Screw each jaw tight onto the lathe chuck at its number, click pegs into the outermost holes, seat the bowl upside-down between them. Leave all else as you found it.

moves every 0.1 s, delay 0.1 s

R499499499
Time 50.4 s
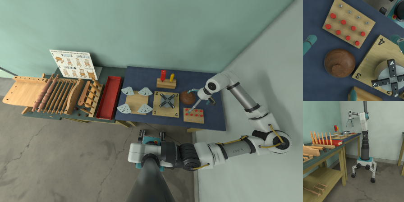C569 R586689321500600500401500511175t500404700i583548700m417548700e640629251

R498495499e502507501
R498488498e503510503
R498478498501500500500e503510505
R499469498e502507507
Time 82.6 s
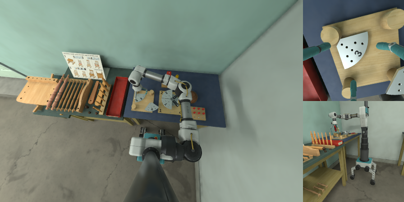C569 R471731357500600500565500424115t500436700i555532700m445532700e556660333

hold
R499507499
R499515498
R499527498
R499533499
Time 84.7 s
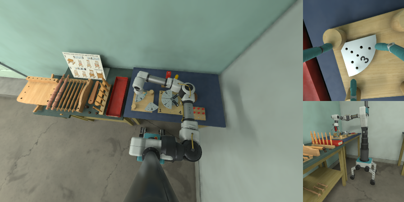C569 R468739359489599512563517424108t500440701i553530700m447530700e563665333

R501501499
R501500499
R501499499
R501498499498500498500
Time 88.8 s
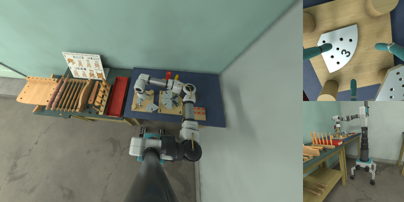C569 R479744347502600498565497424109t500439700i553530700m447530700e565667332

hold
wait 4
R500500499
hold
hold
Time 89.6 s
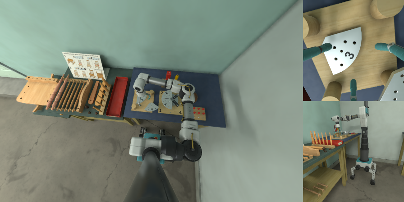C569 R478744348501600498565498424109t500439700i553530700m447530700e564667332

hold
R495503502
R491507505
R491510505
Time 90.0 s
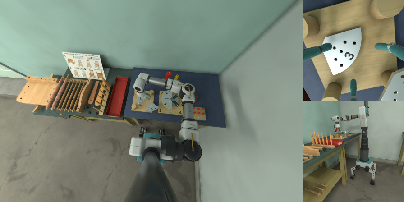C569 R478744348501600498565498424109t500439700i553530700m447530700e564667332

R494510504
hold
hold
R501504498
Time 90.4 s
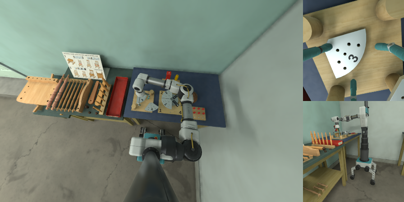C569 R476747350501600499565499424108t500440699i553530700m447530700e562668333

R503503495
R506503492t500499500
R508503489
R510502487
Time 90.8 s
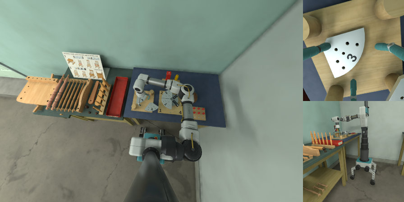C569 R477747349500600500565500424111t500436699i553530700m447530700e564668332

R511502486t500504501
R512502485t500505501
R512502485t500506501
R511502487t500507501
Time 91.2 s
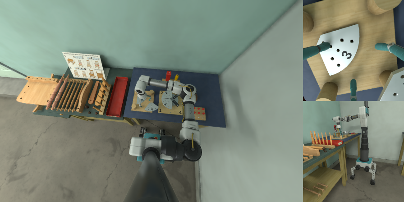C569 R480747345500600500565500424111t500436699i553530700m447530700e567668332

R509502489
R506502492t500506501
R503501495
R501498497t500506500
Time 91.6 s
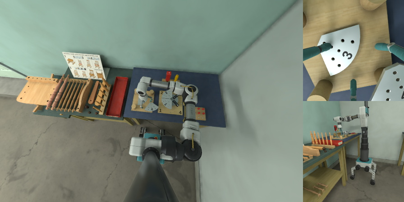C569 R483747342500600500565500424109t500438700i553530700m447530700e570668331

R499494500
R493491507
R487490514t500499500
R487492513t500496500
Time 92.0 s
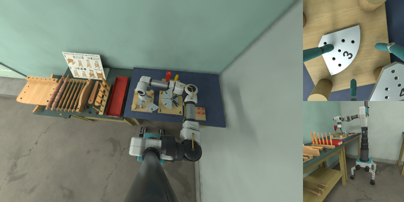C569 R482745343501600499565498424106t500444700i553530700m447530700e570668331

hold
R496498502
Rt500499500
hold
hold
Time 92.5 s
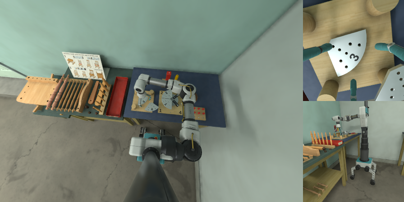C569 R480744346501600498565498424108t500439700i553530700m447530700e566667332

R496500503500499500500t500495500i504502500m496503500
R493500506
R491503508
R492506506
R495509504
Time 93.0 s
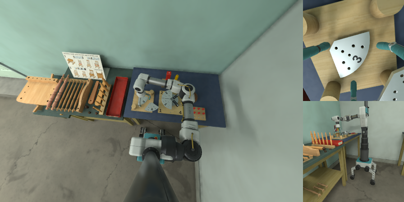C569 R478744348501600498566498425117t500435700i556532700m444533700e565667332

R498511501
R499510500
R499508499
hold
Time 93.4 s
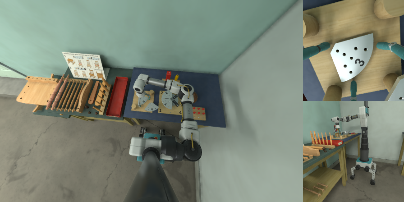C569 R477748348501600498566498425117t500435700i556532700m444533700e563669332

R499502499
Rt500499500
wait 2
Rt500505500i497498500m503498500
hold
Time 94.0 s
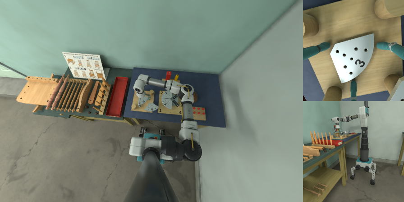C569 R477748349501600499566498425117t500435700i556532700m444533700e563669332

Ri497498500m503498500
Rt500505500i497498499m503498499
Rt500505500i497498499m503498499
Rt500506500i496498500m504497500
Rt500506500i495497500m505497500
Rt500506500
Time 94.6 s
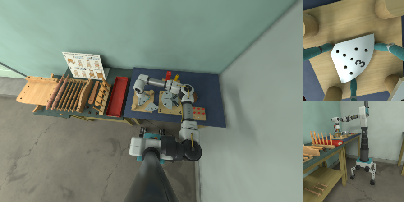C569 R477749349501600499566498425104t500441699i550529699m450529699e564669332

Rt500502500i499499500m501499500
Rt500506500i494496500m506496500
Rt500511500i488493500m512493500
Rt500514500i485491499m515491499
Rm513491499
Ri489491499m510490499
R500499499i490491499
R500498499i491490499
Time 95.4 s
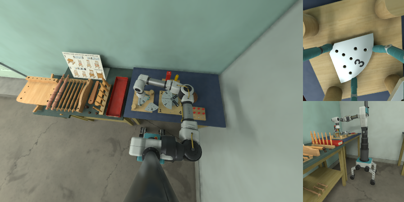C569 R477749348501600499566498425097t500442699i545528699m454528699e564669332

hold
hold
R499498499i491490499m509489499
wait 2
Ri492489499m508489499
R499497499
R499494500
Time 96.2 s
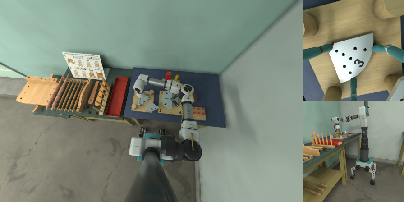C569 R478748348501600498566498425097t500441699i546527699m454527699e563669332

R498488500
R498479500
R498471500i493489500
R498463499
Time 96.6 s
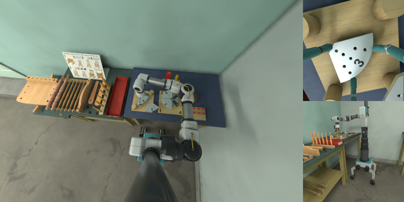C569 R477745348501600498566498425097t500441699i546527699m454527699e563668332

R498459499
R499461500i493489499m507489500
R498465500
R499477499
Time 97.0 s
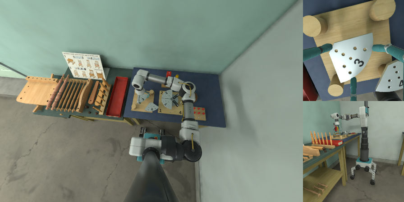C569 R477733349501600498566498425097t500441699i546526700m454527700e563662333

hold
hold
R499497499
Ri494490499m506489499
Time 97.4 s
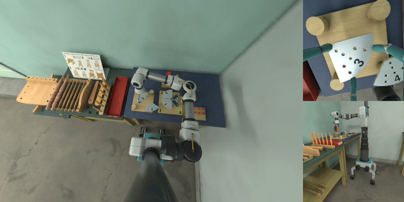C569 R477729349501600498566498425097t500441699i546526700m454526700e563659333

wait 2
R499495500
R501491500500499500500
R506486500500496500500
R515483500500492500500
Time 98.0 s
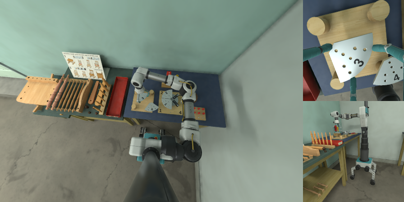C569 R477727349501600498566498425097t500441699i546526700m454526700e563658333

R526482501500487500500
R536482501500482500500
R545483502500477500500
R551484502500473500500
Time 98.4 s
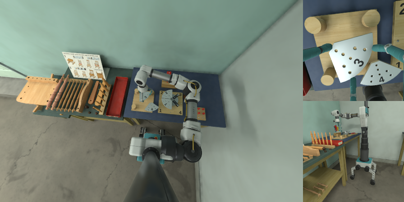C569 R486722349501600498576498435097t500441699i546526700m454526700e570656332

R555486503500471500500
R557488503499471500500
R558490503499471499500
R558491502499471499500
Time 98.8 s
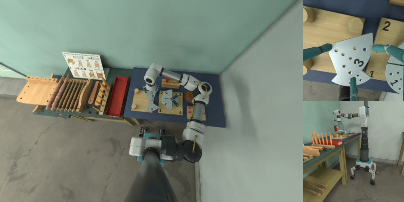C569 R503718351501600499592498461097t500441699i546526700m454526700e585654328

R557492502500470499500
R557493502500470500500
R557494503500470500500
R558494503499470500500
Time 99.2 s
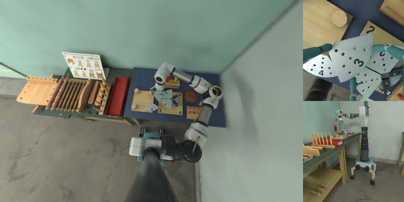C569 R521716352502600499600498492097t500441699i546526700m454526700e600653320

R558496503499470499500
R558497503499470499500
R557498502499470499500
R557500502500471499500
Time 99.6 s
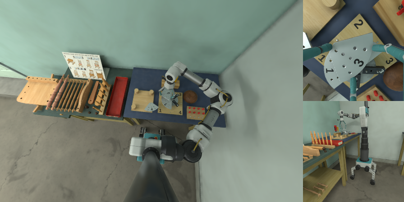C569 R539716353502600499597498525097t500441699i546526700m454526700e613653311

R554502502500472499500
R550504502500475499500
R541506502499478499500e524501473
R532508501499483499500
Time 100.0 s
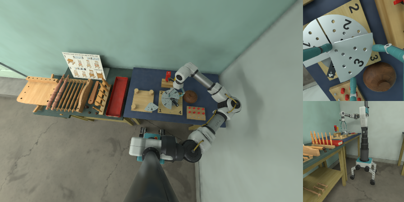C569 R556717354503600500585498552097t500441699i546526700m454526700e623654301

R521510501500489500500
R511510500500494500500
hold
hold
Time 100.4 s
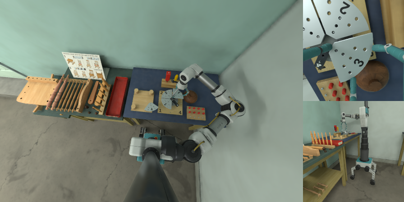C569 R563720355503600500578498562097t500441699i546526700m454526700e627654296

hold
hold
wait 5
R498503499500499500500
R497509499
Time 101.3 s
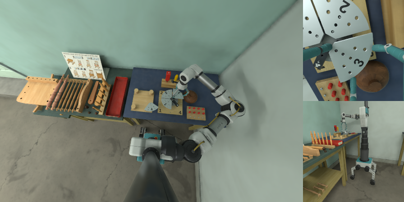C569 R564720355503600500578498563097t500441699i546526700m454526700e627654296

R497512499
R498511499500499500500
R499509499
R499507498
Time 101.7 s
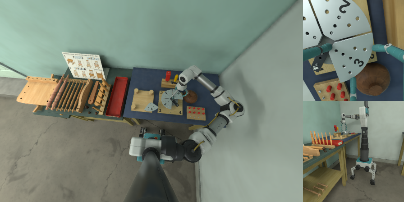C569 R563724355503600500577498564097t500441699i546526700m454526700e627656296

R499506499
R499505499
hold
hold
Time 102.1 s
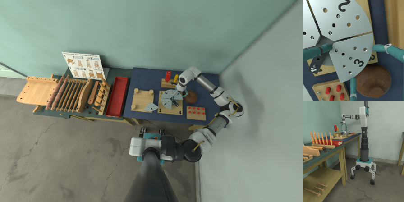C569 R563726355503600500577498564097t500441699i546526700m454526700e627657295

hold
Rt500507500i497495500m503495500
R498499498t500499500i499500500m500500501
R498498498i501500500m499500500
Rt500498500i502500500m499500500
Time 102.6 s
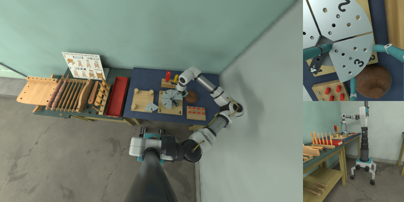C569 R563727355503600500577498564099t500441699i546527700m453527700e627657296

R499497499t500498500i502500500m498500499
R498495499t500497500i503500500m497500500
R498492499t500492500i511505500m490505500
R497487499t500488500i515508500m487508500
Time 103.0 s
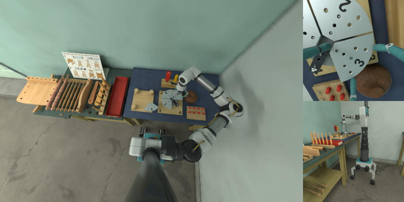C569 R563726355503600500577498564106t500437699i549529700m450528700e627657296

R493483497t500490500m489507499
R486479494t500496500
R471479487
R456481480t500501500m499501500
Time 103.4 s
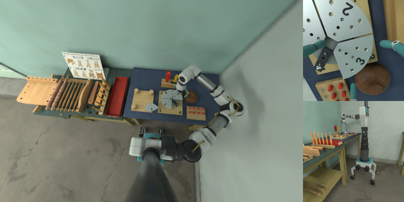C569 R561721354503600500577498564133t500426699i563536700m437536699e626655296

R441485473
R432490468e473495529
R426495465499500501500e467497533
R424499463
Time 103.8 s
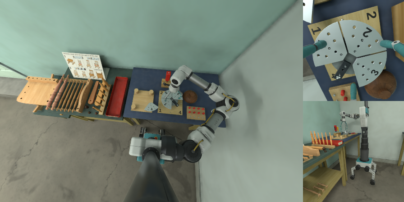C569 R543717346503600500577498564133t500427699i563536700m436537699e620654304

R423504462
R424508463
R426514464499500501500
R430519466
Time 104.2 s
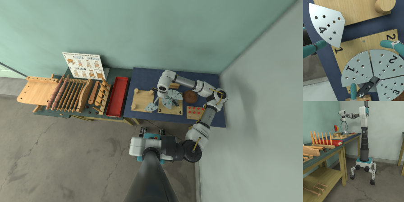C569 R520719335503600499577499564133t500427699i563536700m436537699e606654316

R441525471
R453528476
R470527484
R483521490
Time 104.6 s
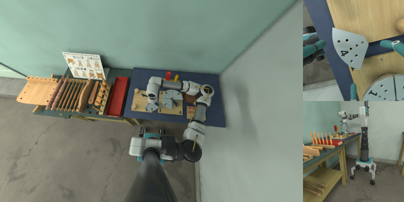C569 R503727326502600498577499564133t500427699i563536700m436537699e591658325

R493513495
hold
hold
R499500499
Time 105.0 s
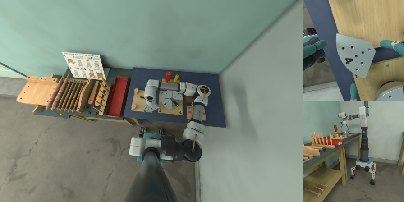C569 R500731324502600498577500564133t500427699i563536700m436537699e587662327

hold
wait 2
R499506500t500504500i498499500m503498500
R500513500t500506500i496498500m505497500
R500517500t500506500i496498500m505497500
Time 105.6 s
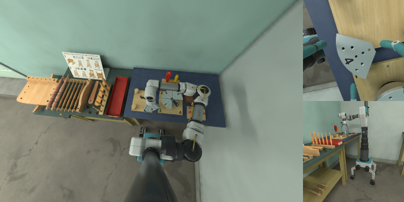C569 R500732325502600498577500564130t500429699i562536700m438536699e587662327

R500515500t500506500i496498500m505497500
R499510499t500506500i496498500m505497500
Rt500506500i496498500m505497500
Rt500506500i496498500m505497500
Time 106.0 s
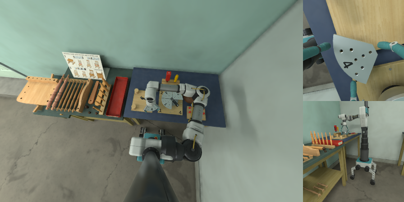C569 R500737325502600498577500564115t500438699i557533700m445532699e587665326

Rt500506500i496498500m505497500
Rt500506500i496498500m505497500
Rt500506500i496497500m505497500
Rt500505500i496497500m505497500
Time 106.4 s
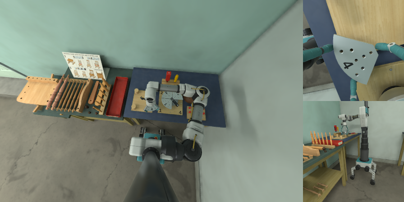C569 R500737325502600498577500564102t500445699i552530700m450529699e587665326

Rt500501500i500499500m501500500
Rt500506500i491495500m508496500
Rt500513499i482490499m517491499
Rt500518498i475486498m523487498
Ri475486498m522489498
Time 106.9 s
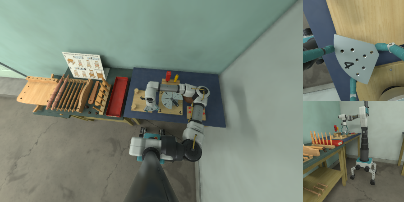C569 R500737325502600498577500564096t500449699i552530699m454525699e587665326

Ri474484498m521493498
R499498500i476485498m520497498
R499493500i477484498m520498498
R500486500m521498498
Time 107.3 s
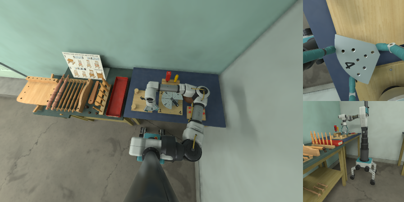C569 R500737325502600498577500564093t500452699i552531699m456522699e587665326

R506474500500498500500
R516463500500496500500
R535457502500492500500
R552457503500488500500t500512499i474485498m519497497
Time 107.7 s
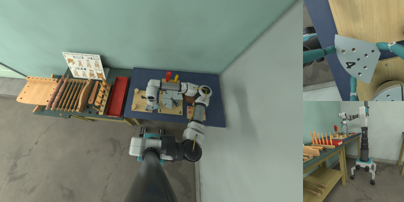C569 R503730325502600498576500566093t500452699i555530699m458524700e589662326

R566462504500484500500
R574469504500482500500e569485454
R578477504499481500500t501512499m519498498e570489446
R580484504499480500500e567493440
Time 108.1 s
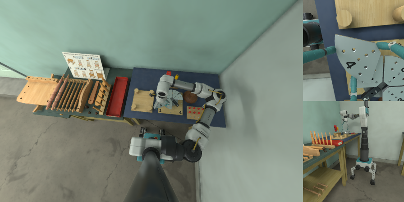C569 R523718327501600499564500577093t500452699i555530699m458525699e607656316

R580491505499480500500e562497436
R578497504500481500500t501510499i472486498m518497498e555501434
R569506503500483499500e545505440
R556514502500486499500e533507450
